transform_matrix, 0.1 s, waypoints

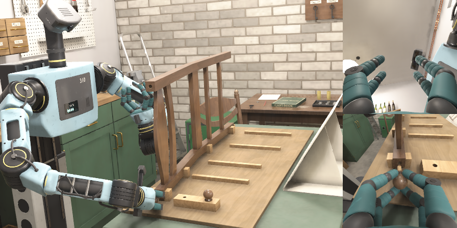R 488 -151 41, -11 87 -47, 99 12 0, 6, tips 19 -10 130, 19 12 130, -19 8 130, -19 -7 130. L 286 131 339, -23 0 97, -97 0 -23, 58, tips 19 37 131, 19 -37 131, -19 -37 131, -19 36 131. Base. Camera 1145 -1268 599, -44 87 -22, 90 44 -7
right matrix: -0.055 0.993 -0.106 0.488 0.469 0.119 0.875 -0.151 0.881 -0.002 -0.473 0.041; gripper: 0.006; thumb: 0.019 -0.010 0.130; index: 0.019 0.012 0.130; middle: -0.019 0.008 0.130; ring: -0.019 -0.007 0.130
left matrix: 0.000 -0.973 -0.231 0.286 1.000 -0.001 0.001 0.131 -0.001 -0.231 0.973 0.339; gripper: 0.058; thumb: 0.019 0.037 0.131; index: 0.019 -0.037 0.131; middle: -0.019 -0.037 0.131; ring: -0.019 0.036 0.131
base: 0.000 0.000 0.000

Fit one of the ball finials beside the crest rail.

right matrix: -0.037 0.996 -0.076 0.486 0.448 0.084 0.890 -0.146 0.893 -0.001 -0.450 0.041; gripper: 0.000; thumb: 0.018 -0.005 0.128; index: 0.019 0.003 0.127; middle: -0.019 0.001 0.127; ring: -0.019 0.002 0.126
left matrix: 0.001 -0.970 -0.241 0.286 1.000 0.002 -0.002 0.131 0.002 -0.241 0.970 0.339; thumb: 0.019 0.038 0.130; ring: -0.019 0.038 0.131
base: 0.000 0.000 0.001
